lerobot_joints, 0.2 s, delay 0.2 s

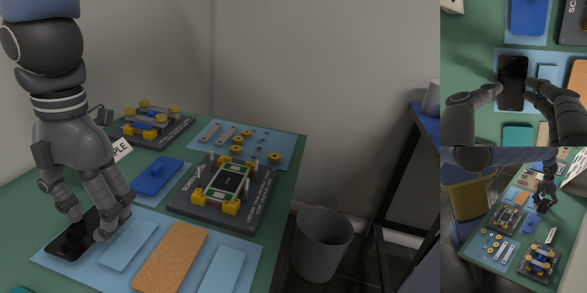R joints 110 -15 -104 101 -67 15 -13, 495 347 833, 0 0 -100, -77 -64 0, 42, tips 0 -33 177, 15 32 178, -15 32 178. Torso joints 563. Camera 114 341 1157, 75 -44 -50, -49 -87 4
{"j1.pos": 109.5, "j2.pos": -15.3, "j3.pos": -104.2, "j4.pos": 100.7, "j5.pos": -67.4, "j6.pos": 14.9, "j7.pos": -13.1, "grip.pos": 28, "thumb_x.pos": 0.0, "thumb_y.pos": -33.1, "thumb_z.pos": 176.7, "index_x.pos": 15.2, "index_y.pos": 32.0, "index_z.pos": 177.8, "middle_x.pos": -15.2, "middle_y.pos": 31.6, "middle_z.pos": 178.0, "t1.pos": 563.3}

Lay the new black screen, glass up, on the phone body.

{"j1.pos": 109.5, "j2.pos": -15.3, "j3.pos": -104.3, "j4.pos": 100.7, "j5.pos": -67.4, "j6.pos": 14.8, "j7.pos": -13.1, "grip.pos": 22, "thumb_x.pos": 0.0, "thumb_y.pos": -28.1, "thumb_z.pos": 176.6, "index_x.pos": 15.2, "index_y.pos": 28.0, "index_z.pos": 177.8, "middle_x.pos": -15.2, "middle_y.pos": 26.6, "middle_z.pos": 178.0, "t1.pos": 563.3}
